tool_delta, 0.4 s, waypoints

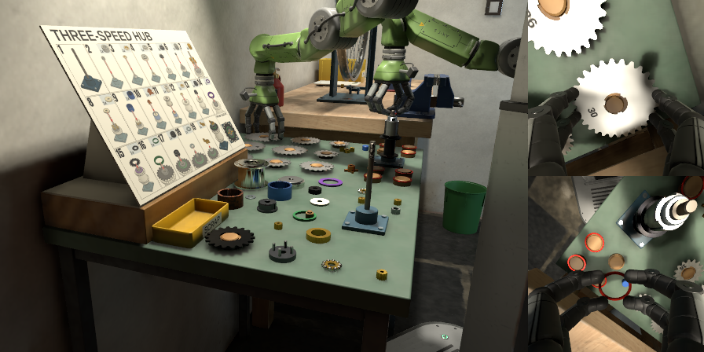R 346 201 1212, 0 100 0, -91 0 -42, 22, tips 19 -21 129, 18 18 129, -18 16 129, -18 -18 129. L 3 286 1375, 0 100 0, -63 0 78, 98, tips 18 56 148, 18 -58 148, -18 -58 148, -18 57 148. Base. Camera 1111, 0 30 95, 100 -1 0

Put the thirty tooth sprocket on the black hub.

R497501501500500500485t500501499i500497499m500498499r500504498 L501498499501500500485t500490501i500522501m500523501r500480501 B500500500
